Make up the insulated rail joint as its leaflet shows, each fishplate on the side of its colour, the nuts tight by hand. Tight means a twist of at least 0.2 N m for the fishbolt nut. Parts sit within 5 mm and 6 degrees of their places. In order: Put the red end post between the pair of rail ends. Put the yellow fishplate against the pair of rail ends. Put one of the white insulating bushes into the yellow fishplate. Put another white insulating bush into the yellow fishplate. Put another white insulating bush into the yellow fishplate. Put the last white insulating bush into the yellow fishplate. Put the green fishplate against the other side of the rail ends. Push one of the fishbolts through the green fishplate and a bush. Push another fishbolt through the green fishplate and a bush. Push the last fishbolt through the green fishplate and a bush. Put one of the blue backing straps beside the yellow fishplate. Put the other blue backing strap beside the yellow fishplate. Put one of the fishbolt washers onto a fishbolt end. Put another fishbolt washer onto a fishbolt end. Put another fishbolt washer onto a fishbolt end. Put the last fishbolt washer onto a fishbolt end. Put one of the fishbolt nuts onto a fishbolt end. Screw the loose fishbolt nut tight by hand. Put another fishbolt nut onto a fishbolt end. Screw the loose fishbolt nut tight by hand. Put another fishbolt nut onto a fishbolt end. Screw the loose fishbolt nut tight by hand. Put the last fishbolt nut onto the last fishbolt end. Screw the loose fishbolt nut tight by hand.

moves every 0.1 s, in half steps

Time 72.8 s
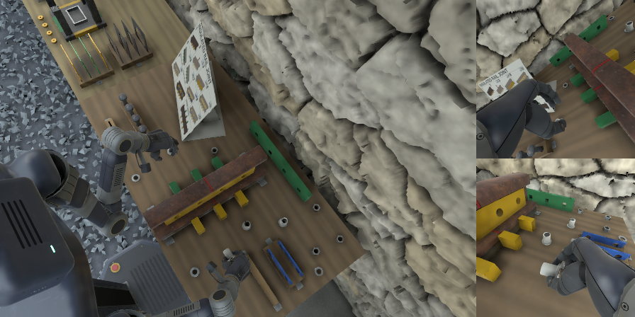C566 R516802291472587541583500556010t515528624i515562625m506545563r490542556l478541551e437769224 L456764370501600500417500444032t515477624i523430625m507429625r490460566l479461559e413771312

R523484592502502500500
R523488592
R521490594
R523492594
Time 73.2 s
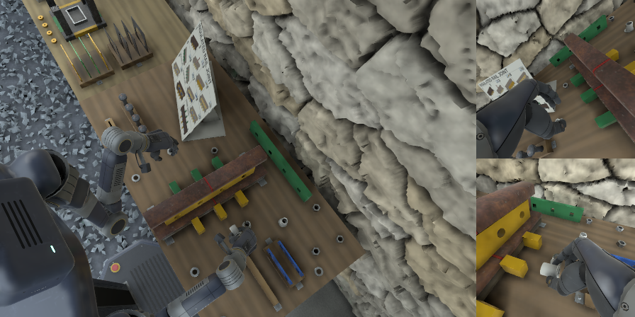C566 R522800312472587542583500555010t515528624i515562625m506545563r490542556l478542551e452772228 L456764369501600500417500444032t515477624i523430625m507429625r490460566l479461559e413771312

R523492592500502500500
R523492592
R523492592
R523492592
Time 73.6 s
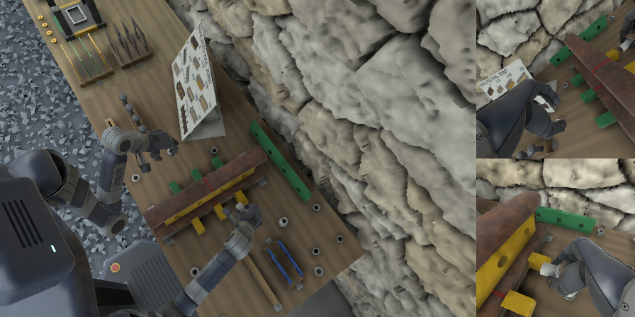C566 R527799331472587542584501555010t515528624i515562625m506545563r490542556l478542551e469771237 L456764370501600500417500444032t515477624i523430625m507429625r490460566l479461559e413771312

R523492592
R523492592
R521492586502502500500
R517494567
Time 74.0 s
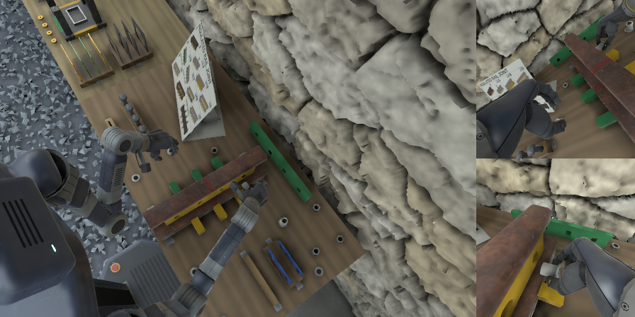C566 R532797353472586542584500555010t515528624i515562625m506545563r490542556l478542551e482766250 L456764370501600500417500444032t515477624i523430625m507429625r490460566l479461559e413771312

R512496541
R506498516
R500498502
hold
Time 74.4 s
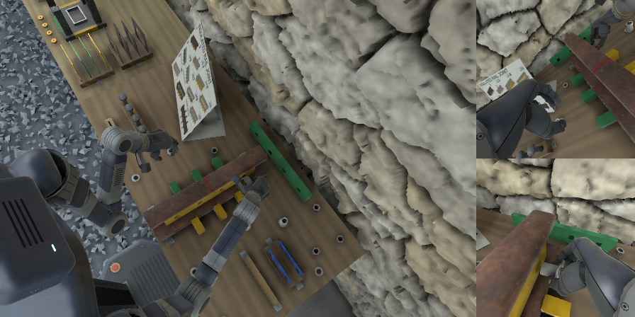C566 R534797357472586542584500554010t515528624i515562625m506545563r490542556l478542551e485763254 L456764370501600500417500444032t515477624i523430625m507429625r490460566l479461559e413771312

hold
hold
R496498502493500495500t503522493r500501500
R494496505485500489500
R493496507483500488500
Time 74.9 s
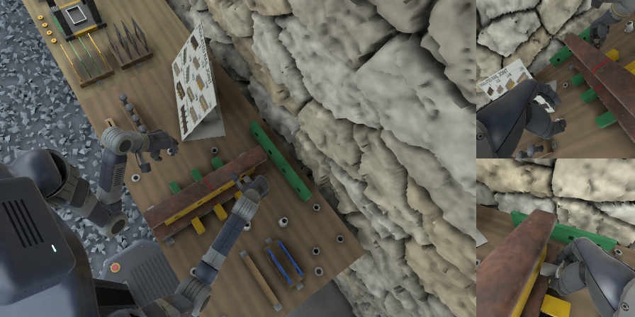C566 R534797358476589538584500554010t515528624i515562625m506545563r490543556l478542551e486763255 L456764370501600500417500444032t515477624i523430625m507429625r490460566l479461559e413771312

R493496507485500489500
R493496507491500493500
R492498505
R496494502
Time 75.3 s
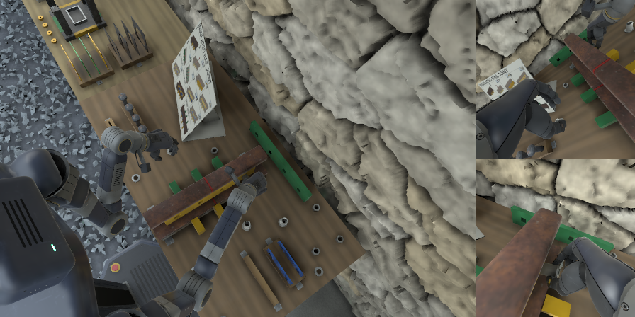C566 R532796359481593531584499554010t515528624i515562625m506545563r490543556l478542551e486761258 L456764370501600500417500444032t515477624i523430625m507429625r490460566l479461559e413771312

R498490500502500502500
R500496498511500509500
R502504496521500514500e502508480
R500506496526500518500
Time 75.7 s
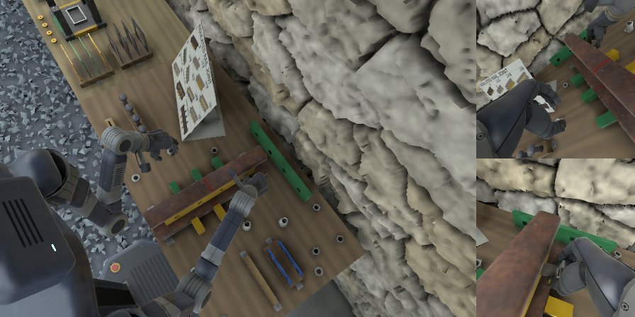C566 R532796360475589538584500554010t515528624i515562625m506545563r490543556l478542551e486762256 L456764370501600500417500444032t515477624i523430625m507429625r490460566l479461559e413771312

R498506498526500518500
R496506502519500512500
R494504505511502507500
R493502507
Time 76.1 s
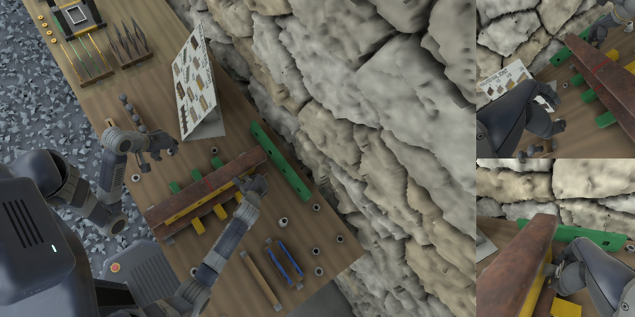C566 R532797360468581550584500554010t515528624i515562625m506545563r490543556l478542551e485764253 L456764369501600500417500444032t515477624i523430625m507429625r490460566l479461559e413771312

R493500507502500502500
hold
hold
hold
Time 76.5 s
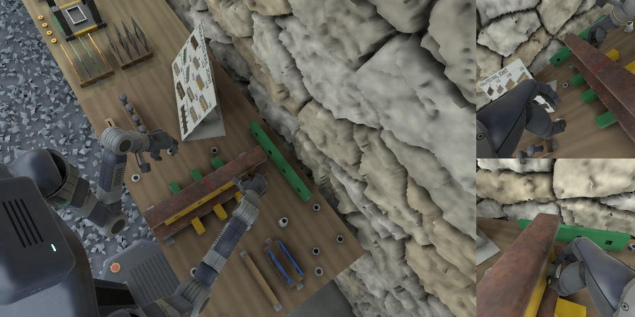C566 R531798362467579551584500554010t515528624i515562625m506545563r490543556l478542551e485763254 L456764370501600500417500444032t515477624i523430625m507429625r490460566l479461559e413771312

hold
Rt502516495i503485495
Rt501506499i501495499
Rt500499500i500501500
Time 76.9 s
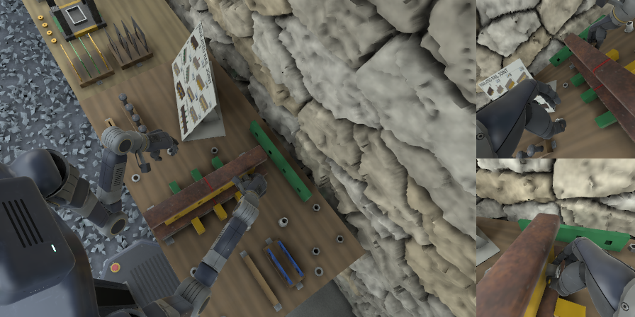C566 R531798362467579551584500554011t515528624i516563626m506545563r490543556l478542551e485763254 L456764370501600500417500444032t515477624i523430625m507429625r490460566l479461559e413771312

Rt500498500i499502500
Rt500497500i499503500
Rt500496500i500503500
Rt500492500i500509500m500500502r500498503l500499504
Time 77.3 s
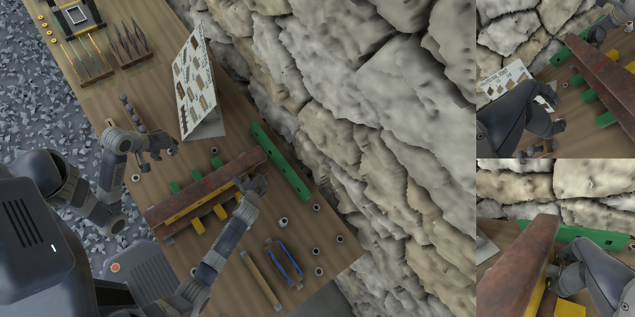C566 R531797362467579551584500554017t515524624i515567626m506545563r490543556l478542551e485763254 L456764370501600500417500444032t515477624i523430625m507429625r490460566l479461559e413771312

Rt500494500m500499507r500497504l500499503
Rt500497500m500500506r500499505l501498505
Rm500500506r500499503l500500503
Rm500500505l500500503
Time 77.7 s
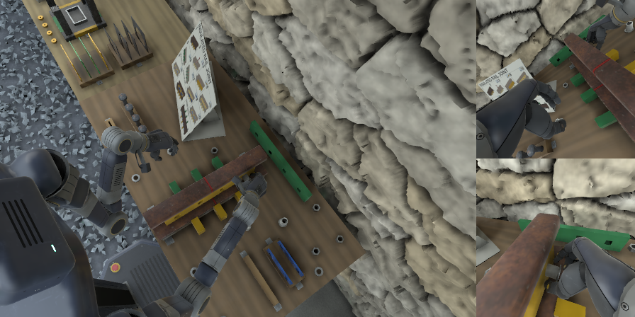C566 R531797362467579551584500554025t515519624i515574626m506544571r490540562l478540556e485763254 L456764370501600500417500444032t515477624i523430625m507429625r490460566l479461559e413771312

R505500489m500500502r500500502l500500503
R512500479m500500502r500500502l500500502
R516500474r500500502
R514500477r500500502l501500501
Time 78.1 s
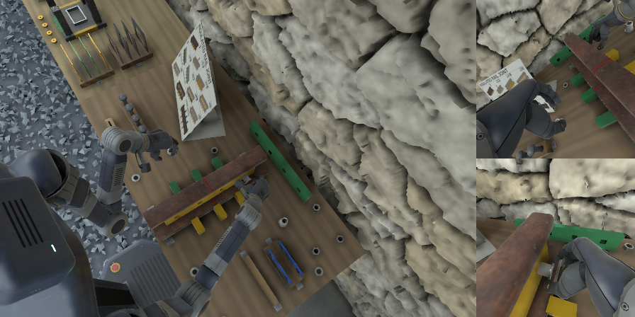C566 R534798358467579551584500554025t515519624i515575626m506544573r490540564l478540558e485764252 L456764370501600500417500444032t515477624i523430625m507429625r490460566l479461559e413771312

R508498483m500500501r500500502
R501498494r500500502
Rl500499501
hold
Rt500504500i500495500
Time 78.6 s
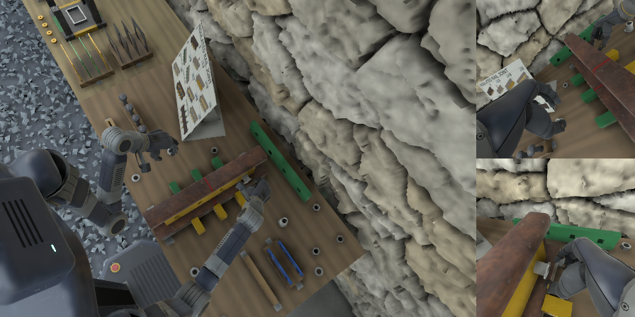C566 R534798357467579551584500554024t515519624i515575626m506544574r490540566l479539560e485764251 L456764370501600500417500444032t515477624i523430625m507429625r490460566l479461559e413771312

Rt500512500i500487500
Ri501487500
Rt500509500i500493500
Rt500504500i500497500
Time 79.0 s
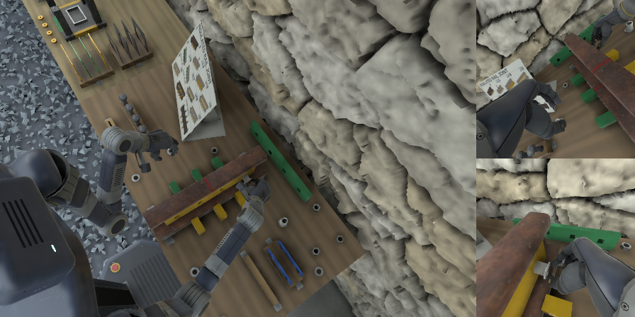C566 R534798357467579551584500554007t515531624i516562626m506544574r490540566l479539560e485764251 L456764370501600500417500444032t515477624i523430625m507429625r490460566l479461559e413771312

Rt500500499i500497499
R498498500t500506498i501491497m500500499r500500499l500500498
R493498507t500501500i500500499m500500501r499500500l501500500
R487498513i500503501
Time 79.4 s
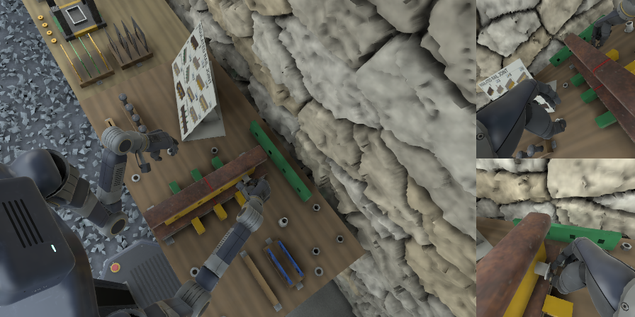C566 R534798357467579551584500554000t515535623i516556624m506544574r490540566l479539559e485764251 L456764370501600500417500444032t515477624i523430625m507429625r490460566l479461559e413771312

R486500518m500500501r500500501l500500501
R486500518t501502499i500497499m500500499r501500500
R486500518t501510497i501489496m500500497r500500497l500500498
R488498517t501507498i501493498r500500497l501500497
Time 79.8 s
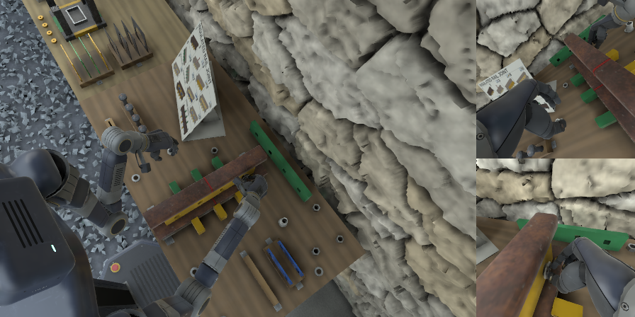C566 R531798361467579551584501554000t515537623i516555624m506544574r490540565l479539559e485763254 L456764370501600500417500444032t515477624i523430625m507429625r490460566l479461559e413771312

R491498509t499496502i499505502m500500501r500500501l501500500
Ri498510503m500500502r500500502l500500502
Rt500493502i498512503l500500502
R494500505t500492502i498512503
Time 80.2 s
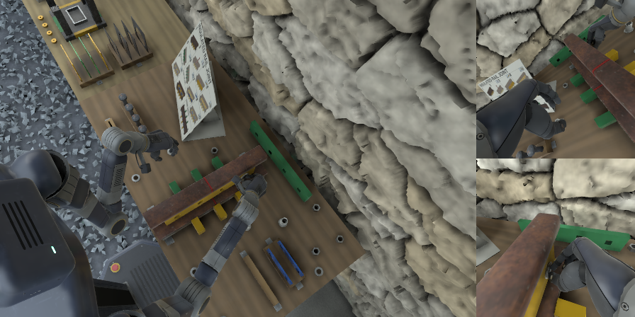C566 R531798362467579551584500554000t514536624i517554623m506544574r490540566l479539560e485763254 L456763369501600500417500444032t515477624i523430625m507429625r490460566l479461559e413771312

Rt502494501i498513503
Rt502497501i498514504
Rt501499500i498515504e518496494
Ri498516504e529492489
